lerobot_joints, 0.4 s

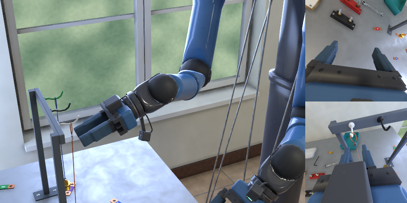R joints -36 24 88 -48 -61 47, 684 44 289, 93 -13 -35, -14 -99 0, 32. L joints 31 -5 111 31 -72 160, 514 350 127, 70 -15 -70, 8 -95 28, 94. Torso joints 788. Base. Camera 1042 890 849, -49 -74 -46, -83 55 -1
{"right_j1.pos": -36.1, "right_j2.pos": 24.5, "right_j3.pos": 88.3, "right_j4.pos": -48.5, "right_j5.pos": -60.9, "right_j6.pos": 47.5, "right_grip.pos": 34, "left_j1.pos": 31.1, "left_j2.pos": -4.5, "left_j3.pos": 111.2, "left_j4.pos": 30.8, "left_j5.pos": -72.3, "left_j6.pos": 160.3, "left_grip.pos": 100, "t1.pos": 787.9, "forward.pos": 0.0, "left.pos": 0.0, "turn_left.pos": 0.0}

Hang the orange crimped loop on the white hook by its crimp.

{"right_j1.pos": -40.4, "right_j2.pos": 19.7, "right_j3.pos": 96.6, "right_j4.pos": -50.2, "right_j5.pos": -66.1, "right_j6.pos": 47.3, "right_grip.pos": 34, "left_j1.pos": 31.1, "left_j2.pos": -4.5, "left_j3.pos": 111.3, "left_j4.pos": 30.8, "left_j5.pos": -72.4, "left_j6.pos": 160.2, "left_grip.pos": 100, "t1.pos": 787.9, "forward.pos": 0.0, "left.pos": 0.1, "turn_left.pos": 0.0}
